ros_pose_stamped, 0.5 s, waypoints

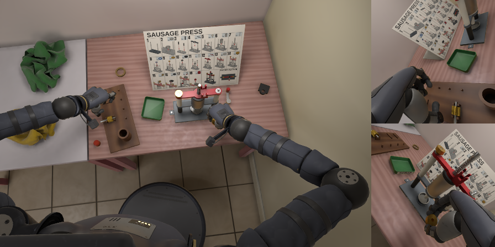R 501 -192 891, 0 0 -100, 80 60 0, 18, tips 15 28 124, 24 59 126, 6 63 125, -10 41 57, -22 41 52. L 499 240 892, 0 0 -100, -88 48 0, 21, tips 17 -22 107, 17 -71 108, 7 -44 74, -10 -40 66, -22 -39 59. Base. Camera 208 -124 1869, 26 4 -96, 15 -99 0
right_pose: {position: {x: 0.5012, y: -0.1916, z: 0.8911}, orientation: {x: -0.447, y: -0.895, z: 0.001, w: 0.000}}
right_gripper: {position: 0.0185}
right_thumb: {thumb_x: 0.0148, thumb_y: 0.0276, thumb_z: 0.1243}
right_index: {index_x: 0.0242, index_y: 0.0590, index_z: 0.1260}
right_middle: {middle_x: 0.0055, middle_y: 0.0632, middle_z: 0.1250}
right_ring: {ring_x: -0.0099, ring_y: 0.0409, ring_z: 0.0569}
right_little: {little_x: -0.0218, little_y: 0.0413, little_z: 0.0515}
left_pose: {position: {x: 0.4995, y: 0.2404, z: 0.8917}, orientation: {x: 0.510, y: -0.860, z: -0.001, w: 0.001}}
left_gripper: {position: 0.0205}
left_thumb: {thumb_x: 0.0171, thumb_y: -0.0219, thumb_z: 0.1068}
left_index: {index_x: 0.0172, index_y: -0.0714, index_z: 0.1082}
left_middle: {middle_x: 0.0065, middle_y: -0.0436, middle_z: 0.0744}
left_ring: {ring_x: -0.0098, ring_y: -0.0401, ring_z: 0.0661}
left_little: {little_x: -0.0216, little_y: -0.0395, little_z: 0.0592}
base: {forward: 0.0000, left: 0.0000, turn_left: 0.000}

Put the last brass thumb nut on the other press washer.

right_pose: {position: {x: 0.5413, y: -0.2013, z: 0.9977}, orientation: {x: -0.433, y: -0.901, z: 0.003, w: 0.002}}
right_gripper: {position: 0.0035}
right_thumb: {thumb_x: 0.0176, thumb_y: 0.0492, thumb_z: 0.1174}
right_index: {index_x: 0.0217, index_y: 0.0470, index_z: 0.1219}
right_middle: {middle_x: 0.0054, middle_y: 0.0538, middle_z: 0.1212}
right_ring: {ring_x: -0.0099, ring_y: 0.0424, ring_z: 0.0560}
right_little: {little_x: -0.0215, little_y: 0.0413, little_z: 0.0514}
left_pose: {position: {x: 0.4995, y: 0.2408, z: 0.8917}, orientation: {x: 0.510, y: -0.860, z: -0.001, w: 0.001}}
left_gripper: {position: 0.0203}
left_thumb: {thumb_x: 0.0171, thumb_y: -0.0220, thumb_z: 0.1068}
left_middle: {middle_x: 0.0066, middle_y: -0.0436, middle_z: 0.0737}
left_ring: {ring_x: -0.0099, ring_y: -0.0401, ring_z: 0.0656}
left_little: {little_x: -0.0214, little_y: -0.0395, little_z: 0.0592}
base: {forward: -0.0001, left: 0.0000, turn_left: 0.000}
